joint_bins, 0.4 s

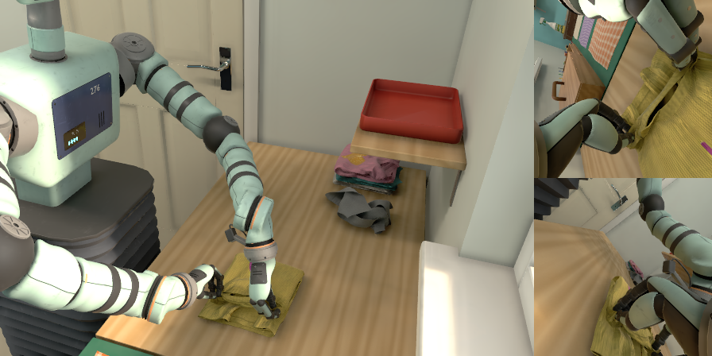R joints 81 61 -115 108 62 18 -10, 431 -110 31, 20 34 -92, 16 91 37, 0, tips 10 39 102, 18 44 105, 4 45 105. L joints 72 5 -61 56 68 -67 -13, 561 -106 32, 35 26 -90, -10 97 24, 0, tips 14 -35 103, 17 -48 105, 3 -45 105. Torso joints 229. Base. Camera 726 -720 723, -25 82 -52, 95 30 2

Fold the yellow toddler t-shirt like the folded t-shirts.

127 127 129 127 128 128 128 0 128 128 128 128 128 128 128 128 128 128 127 128 126 128 129 127 0 128 128 128 128 128 128 128 128 128 128 128 128 128
